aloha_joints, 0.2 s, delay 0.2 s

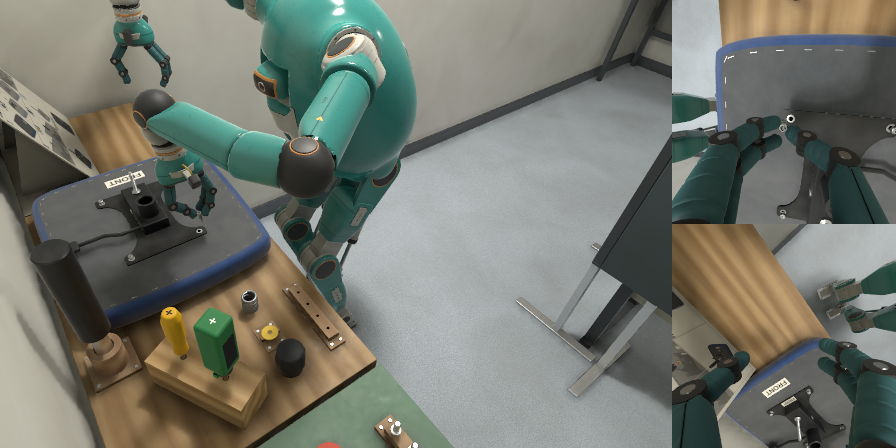R joints 104 73 -64 120 104 -95 -81, 417 -188 990, 0 -1 -100, -89 46 0, 75, tips 0 -47 145, 12 46 147, -12 46 146. L joints 82 70 -56 114 -88 98 70, 426 231 885, -13 3 -99, 98 14 -12, 4, tips 0 10 145, 12 -12 147, -12 -9 146. Torso joints 428. Base. Camera 535 989 1523, -37 -63 -68, -88 48 4
[1.430, 1.218, -0.978, 1.989, -1.528, 1.703, 1.230, 0.03, 0.000, 0.010, 0.145, 0.012, -0.012, 0.147, -0.012, -0.009, 0.146, 1.819, 1.278, -1.119, 2.094, 1.807, -1.661, -1.410, 0.60, 0.000, -0.047, 0.145, 0.012, 0.046, 0.147, -0.012, 0.046, 0.146, 0.428, 0.000, 0.000, 0.000]

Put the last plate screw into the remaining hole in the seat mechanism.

[1.439, 1.192, -0.984, 1.971, -1.538, 1.705, 1.236, 0.01, 0.000, 0.009, 0.145, 0.012, -0.009, 0.146, -0.012, -0.009, 0.146, 1.818, 1.279, -1.119, 2.094, 1.808, -1.660, -1.411, 0.60, 0.000, -0.047, 0.146, 0.012, 0.046, 0.147, -0.012, 0.046, 0.146, 0.428, 0.000, 0.000, 0.000]
